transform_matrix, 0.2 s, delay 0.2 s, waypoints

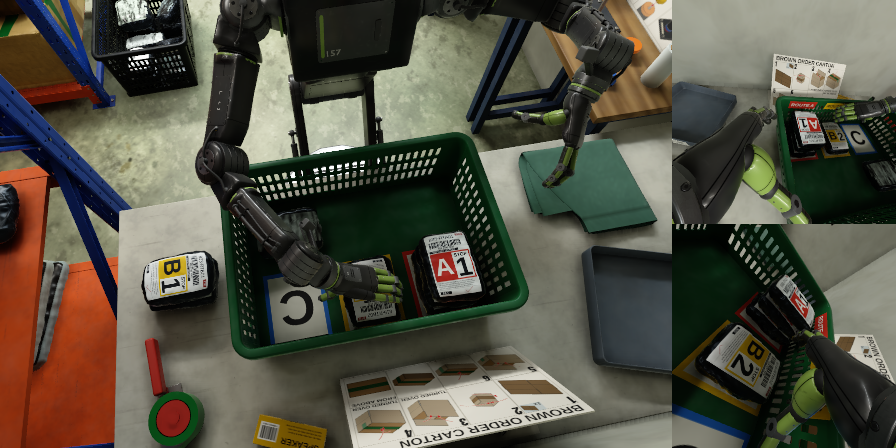R 596 -79 141, 22 3 -98, 3 100 4, 96, tips 15 -35 107, 21 129 108, 4 129 109, -12 130 105, -30 123 85. L 412 302 326, -3 -72 -69, -98 -12 17, 96, tips 15 33 110, 21 -126 111, 4 -126 112, -12 -127 108, -29 -120 89. Base. Camera 835 -171 1087, -40 7 -91, 18 98 -1
right matrix: -0.976 0.027 0.216 0.596 0.035 0.999 0.035 -0.079 -0.215 0.041 -0.976 0.141; gripper: 0.096; thumb: 0.015 -0.035 0.107; index: 0.021 0.129 0.108; middle: 0.004 0.129 0.109; ring: -0.012 0.130 0.105; little: -0.030 0.123 0.085
left matrix: 0.201 -0.979 -0.030 0.412 -0.681 -0.118 -0.723 0.302 0.704 0.166 -0.690 0.326; gripper: 0.096; thumb: 0.015 0.033 0.110; index: 0.021 -0.126 0.111; middle: 0.004 -0.126 0.112; ring: -0.012 -0.127 0.108; little: -0.029 -0.120 0.089
base: 0.000 0.000 0.000

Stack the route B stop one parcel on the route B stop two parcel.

right matrix: -0.893 0.201 0.403 0.597 0.253 0.964 0.080 -0.130 -0.372 0.173 -0.912 0.191; index: 0.021 0.129 0.107; little: -0.030 0.125 0.085
left matrix: 0.201 -0.979 -0.030 0.412 -0.682 -0.118 -0.722 0.302 0.703 0.166 -0.691 0.326; little: -0.030 -0.122 0.086
